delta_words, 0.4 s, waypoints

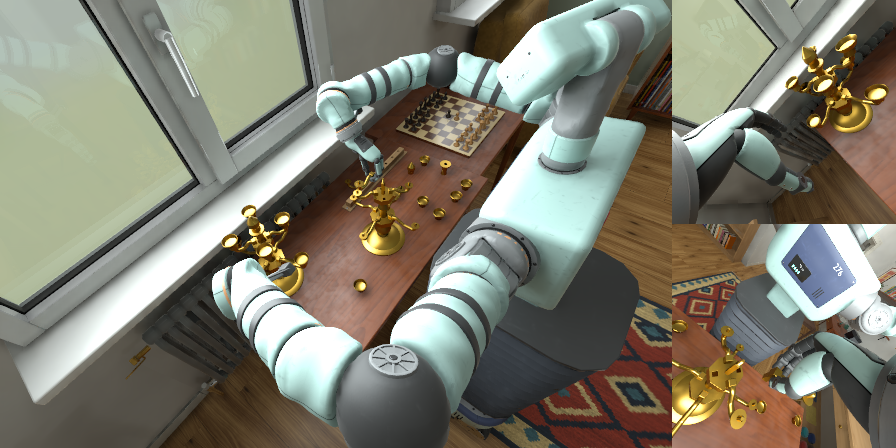R 26 586 609, 0 100 -3, 71 -2 -71, 7, tips 13 29 104, 20 49 105, 4 48 105. L -250 595 289, 1 100 0, 76 -1 -65, 70, tips 12 2 105, 20 -80 105, 5 -80 105. Base. Camera 909, -9 79 61, 99 11 0

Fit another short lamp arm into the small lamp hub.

R right 21 down 30 near 15 tipnear 1 ccw 35 close 7t502520492i498490496m500491495 L right 0 open 1t500501500i500500500m500500500 B500500500
